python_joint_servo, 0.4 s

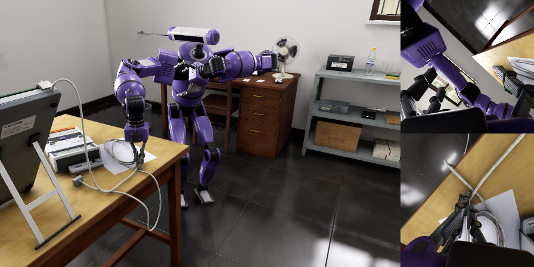R joints -56 145 77 50 112 -75 15, 723 -416 780, 4 0 -100, -19 -98 -1, 3. L joints 133 48 -79 92 -17 71 -21, 428 -179 1032, -71 -55 -44, 62 -19 -76, 128. Torso joints 253. Camera 1815 -474 1376, -88 26 -40, 28 96 1
right.servo_j([-0.981, 2.538, 1.346, 0.865, 1.963, -1.302, 0.268])
right.gripper.move(0.003)
left.servo_j([2.327, 0.830, -1.376, 1.604, -0.295, 1.244, -0.363])
left.gripper.move(0.128)
torso.move(0.253)

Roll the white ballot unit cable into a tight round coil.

right.servo_j([-0.897, 2.471, 1.341, 0.944, 1.954, -1.361, 0.304])
right.gripper.move(0.000)
left.servo_j([2.300, 0.822, -1.390, 1.566, -0.190, 1.182, -0.200])
